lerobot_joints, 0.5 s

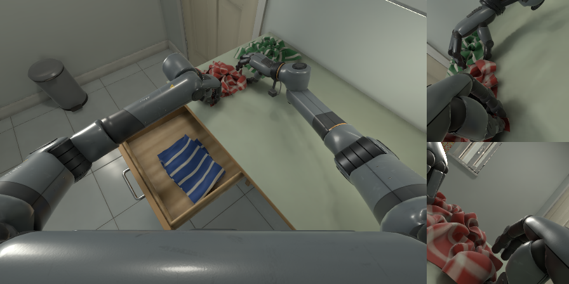R joints 39 28 -34 45 -49 33 85, 743 -124 833, 41 41 -82, 57 58 58, 43, tips 17 17 123, 26 77 125, 6 77 125, -15 77 121. L joints 40 30 -49 93 43 -58 11, 609 9 817, 0 0 -100, -71 71 0, 0, tips 16 -49 122, 25 -62 125, 6 -66 124, -14 -59 121. Torso joints 634. Base. Head 0 60. Camera 116 0 1371, 50 0 -87, 0 -100 0
{"right_j1.pos": 38.9, "right_j2.pos": 28.5, "right_j3.pos": -34.4, "right_j4.pos": 45.1, "right_j5.pos": -49.2, "right_j6.pos": 33.1, "right_j7.pos": 85.1, "right_grip.pos": 45, "right_thumb_x.pos": 16.7, "right_thumb_y.pos": 16.8, "right_thumb_z.pos": 123.5, "right_index_x.pos": 26.2, "right_index_y.pos": 76.6, "right_index_z.pos": 125.0, "right_middle_x.pos": 5.6, "right_middle_y.pos": 76.7, "right_middle_z.pos": 124.6, "right_ring_x.pos": -15.3, "right_ring_y.pos": 76.9, "right_ring_z.pos": 121.1, "left_j1.pos": 39.6, "left_j2.pos": 30.0, "left_j3.pos": -49.3, "left_j4.pos": 92.5, "left_j5.pos": 42.9, "left_j6.pos": -58.3, "left_j7.pos": 11.0, "left_grip.pos": 0, "left_thumb_x.pos": 16.1, "left_thumb_y.pos": -49.0, "left_thumb_z.pos": 121.8, "left_index_x.pos": 24.9, "left_index_y.pos": -62.0, "left_index_z.pos": 124.6, "left_middle_x.pos": 5.6, "left_middle_y.pos": -66.4, "left_middle_z.pos": 123.7, "left_ring_x.pos": -13.7, "left_ring_y.pos": -59.2, "left_ring_z.pos": 121.0, "t1.pos": 633.6, "forward.pos": 0.0, "left.pos": 0.0, "turn_left.pos": 0.0, "pan.pos": 0.1, "tilt.pos": 60.2}

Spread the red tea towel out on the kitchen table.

{"right_j1.pos": 39.3, "right_j2.pos": 27.3, "right_j3.pos": -34.0, "right_j4.pos": 43.0, "right_j5.pos": -48.6, "right_j6.pos": 33.6, "right_j7.pos": 83.4, "right_grip.pos": 47, "right_thumb_x.pos": 16.9, "right_thumb_y.pos": 15.3, "right_thumb_z.pos": 124.4, "right_index_x.pos": 26.0, "right_index_y.pos": 76.7, "right_index_z.pos": 125.0, "right_middle_x.pos": 5.6, "right_middle_y.pos": 76.7, "right_middle_z.pos": 124.6, "right_ring_x.pos": -15.0, "right_ring_y.pos": 77.1, "right_ring_z.pos": 121.1, "left_j1.pos": 39.7, "left_j2.pos": 29.8, "left_j3.pos": -49.4, "left_j4.pos": 91.9, "left_j5.pos": 43.2, "left_j6.pos": -58.3, "left_j7.pos": 10.8, "left_grip.pos": 0, "left_thumb_x.pos": 20.8, "left_thumb_y.pos": -71.6, "left_thumb_z.pos": 109.9, "left_index_x.pos": 23.9, "left_index_y.pos": -45.6, "left_index_z.pos": 118.7, "left_middle_x.pos": 5.6, "left_middle_y.pos": -60.5, "left_middle_z.pos": 121.8, "left_ring_x.pos": -13.7, "left_ring_y.pos": -58.9, "left_ring_z.pos": 121.1, "t1.pos": 633.3, "forward.pos": 0.0, "left.pos": 0.0, "turn_left.pos": 0.0, "pan.pos": 0.1, "tilt.pos": 60.2}
